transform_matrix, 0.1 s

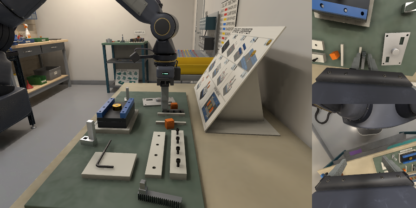R 273 -121 320, 0 0 -100, 0 100 0, 110. L 536 355 44, 0 0 -100, -29 96 0, 22. Base. Camera 693 -208 266, -29 89 -36, 95 31 -1
right matrix: -1.000 0.000 -0.002 0.273 0.000 1.000 -0.001 -0.121 0.002 -0.001 -1.000 0.320; gripper: 0.110
left matrix: -0.956 -0.293 -0.002 0.536 -0.293 0.956 0.001 0.355 0.002 0.001 -1.000 0.044; gripper: 0.022
base: 0.000 0.000 0.000

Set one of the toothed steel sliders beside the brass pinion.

right matrix: -1.000 0.000 -0.001 0.274 0.000 1.000 -0.001 -0.120 0.001 -0.001 -1.000 0.320
left matrix: -0.956 -0.293 -0.001 0.536 -0.293 0.956 0.000 0.355 0.001 0.000 -1.000 0.045; gripper: 0.000
